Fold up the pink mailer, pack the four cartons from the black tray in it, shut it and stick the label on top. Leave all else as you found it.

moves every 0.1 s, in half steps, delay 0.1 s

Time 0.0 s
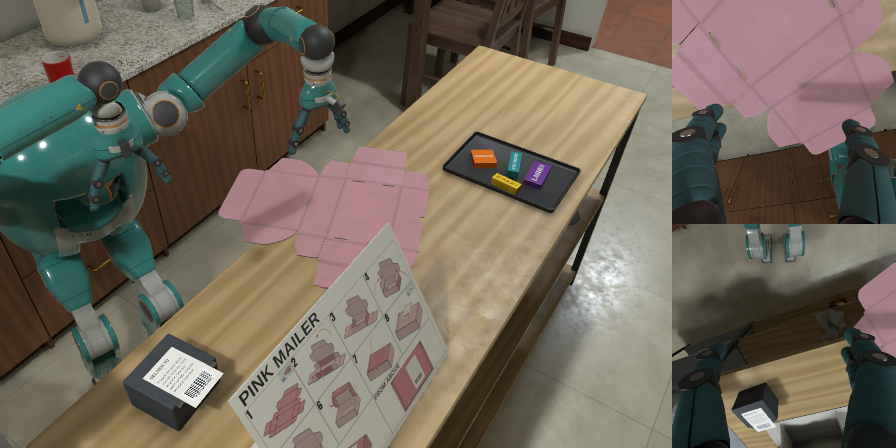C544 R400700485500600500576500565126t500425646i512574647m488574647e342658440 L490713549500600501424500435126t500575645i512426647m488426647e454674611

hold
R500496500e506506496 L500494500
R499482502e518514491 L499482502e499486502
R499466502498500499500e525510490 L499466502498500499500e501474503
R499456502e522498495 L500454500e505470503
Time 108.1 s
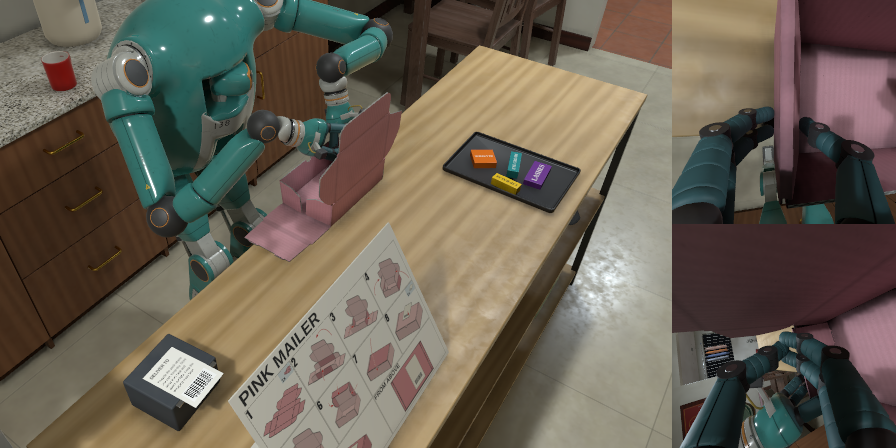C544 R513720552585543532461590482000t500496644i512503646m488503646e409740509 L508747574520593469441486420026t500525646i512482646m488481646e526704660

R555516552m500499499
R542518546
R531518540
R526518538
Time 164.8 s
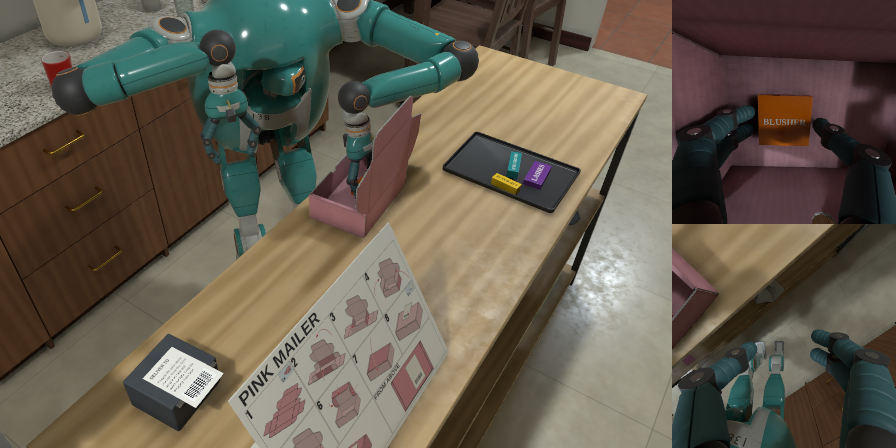C544 R444710530506598484407500464060t500461646i512538647m488538647e369670523 L520746548515598492452500412065t500541646i512460647m488457647e573687592

L494430504
L492416507
L490412515502502501500t500496500i500504500m500504500e498446499
L499426542504510502500t500489500i500511500m500512500
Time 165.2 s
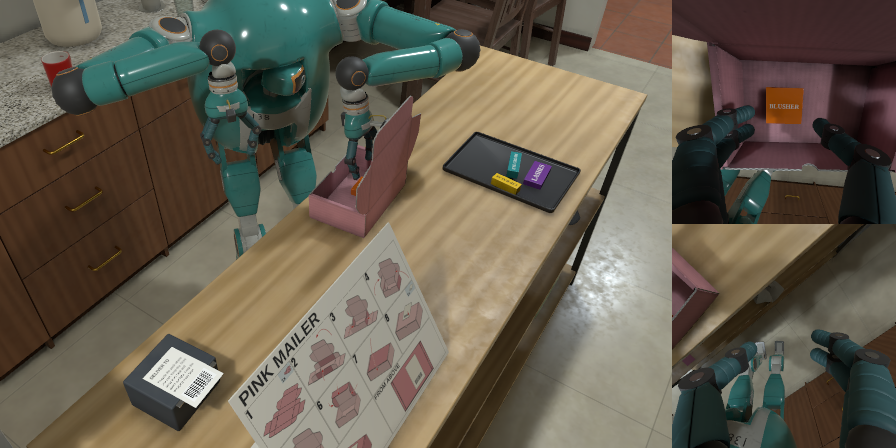C544 R444710530506598484407500464060t500461646i512538647m488538647e369670523 L518730549515598491452500412064t500541646i512460647m488459647e573680591

L514444572504518502500t500497500i500502500m500502500
L531458587504526502500t500494499i500505499m500505499
L546466588504530502500t500496500i500505500m500505500
L564478579504534502500i500505500m500505500
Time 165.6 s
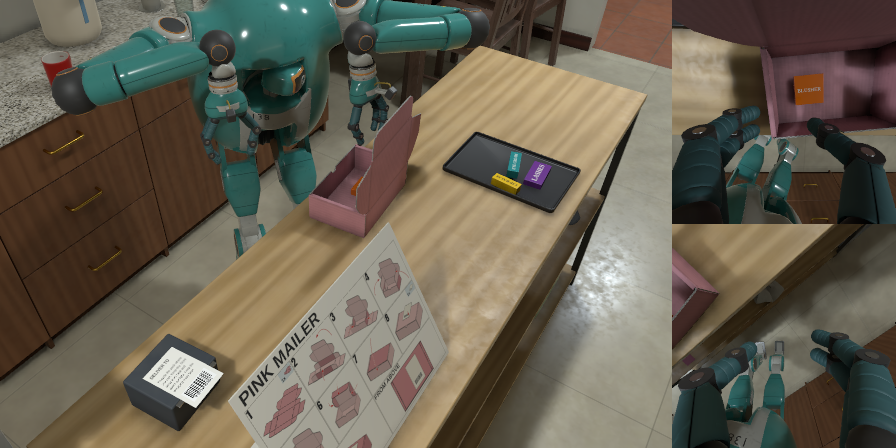C544 R444710530506598484407500464060t500461646i512538647m488538647e369670523 L522718564513599491439501421050t500534645i512467646m488466646e579671601

L581486567503538504500t500499500i500501500m500500501
L593496551501538503500t500496499i500503499m500503499
L600504537499538502500t500499500i500501500m500502500
L606510521497538501500t500497500i500502500m500503500
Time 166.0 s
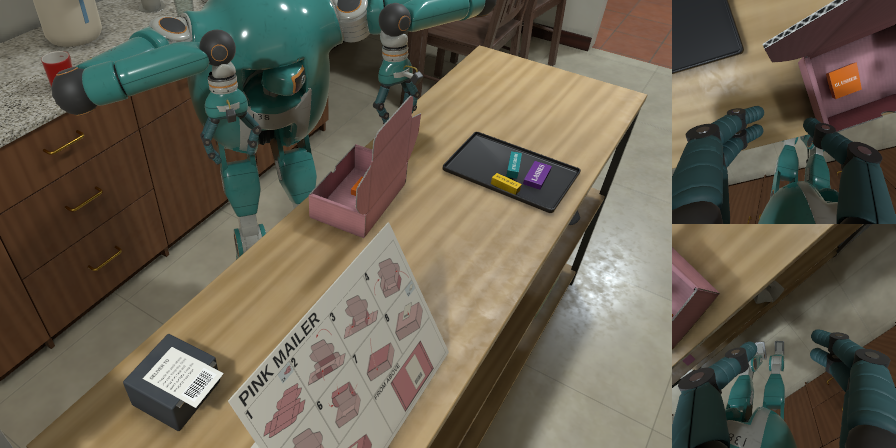C544 R444710530506598484407500464060t500461646i512538647m488538647e369670523 L537715577508599490422500438044t500530645i512470646m488469647e588665633

L608514511496538500500t500501500i500500501m500501500
L607516504496538500500t500501500
L606518497494538499500
L608520494492536498500
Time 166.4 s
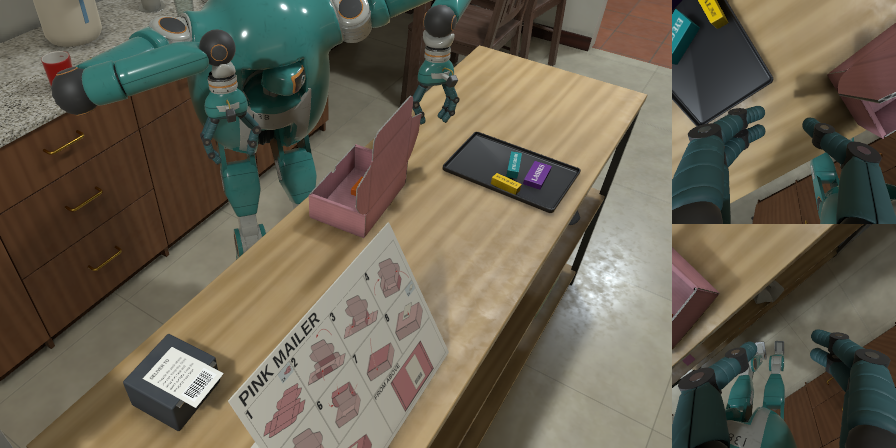C544 R444710530506598484407500464060t500461646i512538647m488538647e369670523 L563719580502599485406497466041t500530645i512471647m488471646e583655659

L607522491492536498500
L606522488492538498500
L606522486492538498500
L604522485490538497500
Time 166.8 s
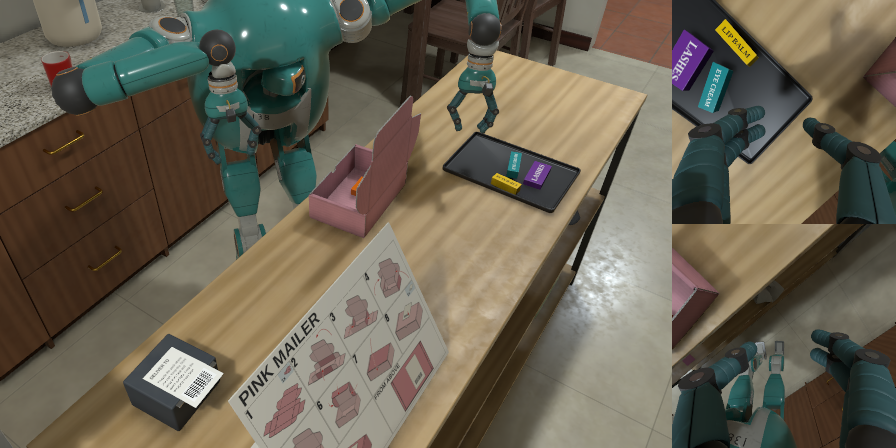C544 R444710530506598484407500464060t500461646i512538647m488538647e369670523 L587723578497598479400496493041t500530645i512471647m488471646e581653663

L604522485489538495500
L606520484489538495500
L597516484489538495500
L558510491494524495500
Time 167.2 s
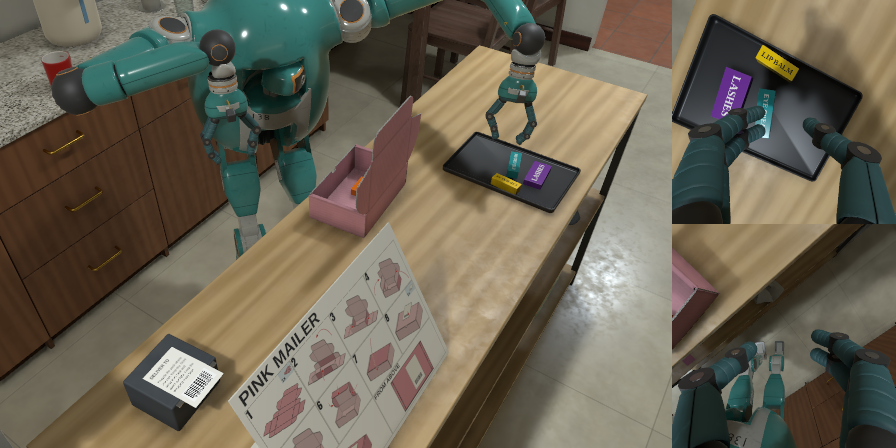C544 R444710530506598484407500464060t500461646i512538647m488538647e369670523 L610728574492596473403498522041t500530645i512471647m488471646e584659658

L520504496
hold
L497498501500500500500
hold
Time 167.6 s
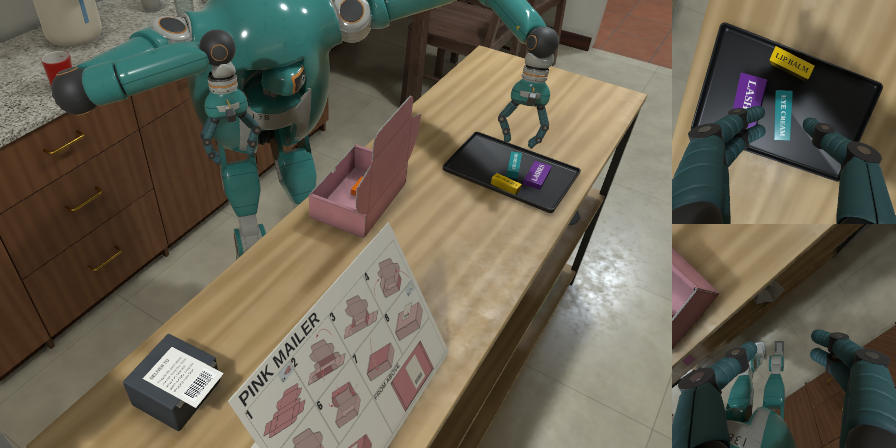C544 R444710530506598484407500464060t500461646i512538647m488538647e369670523 L615729574492596472404500529041t500530645i512471647m488471646e586662655

L500500500
L500504500
L500526500
L499550502
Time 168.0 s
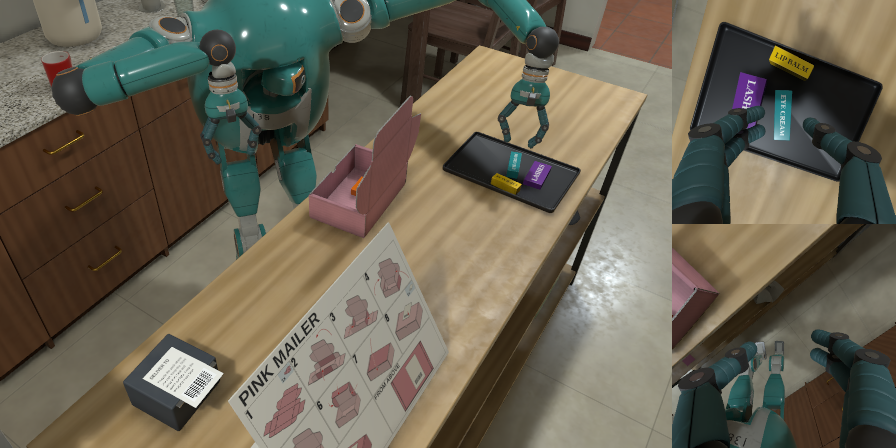C544 R444710530506598484407500464060t500461646i512538647m488538647e369670523 L615729574491596472404500529041t500530645i512471647m488471646e586662655

L499556502500498500500
L499550502
L499542502
L500534500
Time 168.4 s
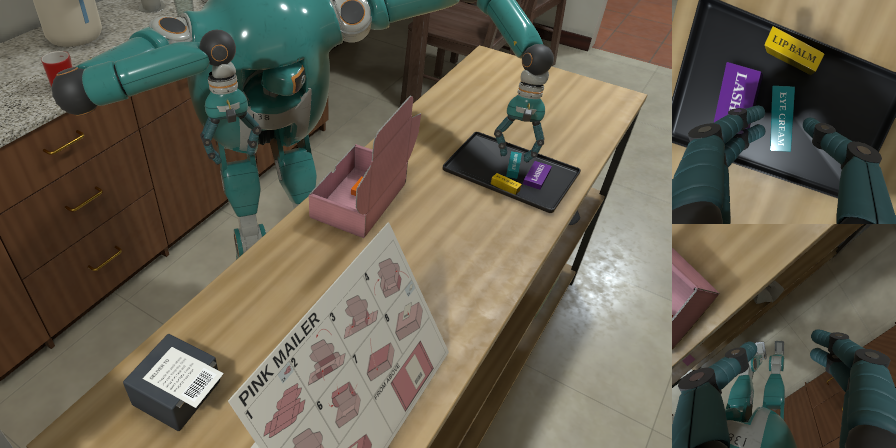C544 R444710530506598484407500464060t500461646i512538647m488538647e369670523 L615741574492596472404500528041t500530645i512471647m488471646e587664654

L502526501e501500494
L500518500
L499508497
hold
